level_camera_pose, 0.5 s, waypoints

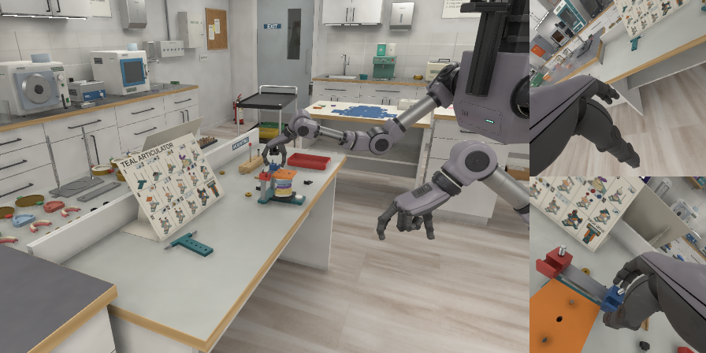R 43 512 1435, -1 100 0, -94 -1 34, 51, tips 15 14 124, 23 80 126, 5 80 125, -11 40 66, -27 38 59. L 334 436 729, 0 100 0, 100 0 -8, 96, tips 15 10 124, 26 -103 125, 5 -104 125, -11 -40 66, -27 -37 59. Base. Camera 650, 0 37 93, 100 0 0
R511628609499600500406499534051t500500500i500500500m500500500r500500500l500500500 L584609432500600500600500492096t500500500i500500500m500500500r500500500l500500500 B500500500

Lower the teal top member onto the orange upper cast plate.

R511612609499600500406499534051l500500501
